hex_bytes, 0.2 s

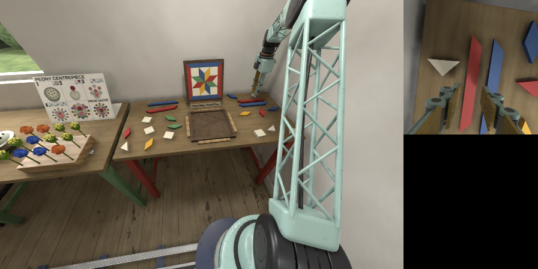R 416 552 951, 0 100 0, 15 0 -99, 39. Base. Camera 652, 0 75 67, 100 0 0

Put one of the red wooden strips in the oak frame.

7FD804822800800800C71800800800
